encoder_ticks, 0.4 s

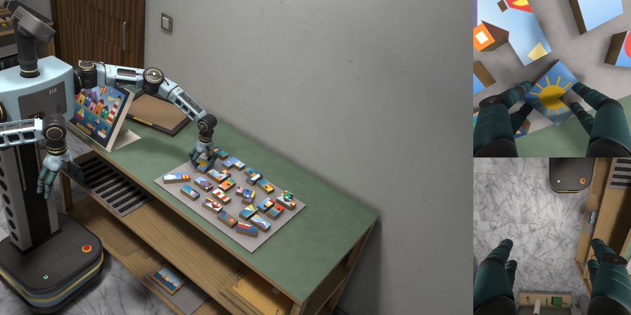R joints 113 48 -97 102 -73 97 144, 461 -192 290, 0 0 -100, 0 100 0, 112, tips 19 -66 131, 19 66 131, -19 66 131, -19 -66 131. L joints 86 55 -113 52 -75 68 -127, 529 501 34, 0 0 -100, -53 -85 0, 57, tips 18 36 131, 19 -38 131, -19 -38 131, -19 38 131. Torso joints 698. Base. Camera 1455 -839 1301, -39 70 -59, 81 57 15
3338,2591,948,3203,1223,3155,3687,112,19,-66,131,19,66,131,-19,66,131,-19,-66,131,3028,2676,760,2642,1197,2821,598,57,18,36,131,19,-38,131,-19,-38,131,-19,38,131,698,0,0,2048

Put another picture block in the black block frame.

3338,2591,948,3204,1223,3154,3687,112,19,-66,131,19,66,131,-19,66,131,-19,-66,131,3043,2684,760,2655,1191,2832,604,39,18,26,130,19,-22,129,-19,-22,129,-19,22,129,698,0,0,2048
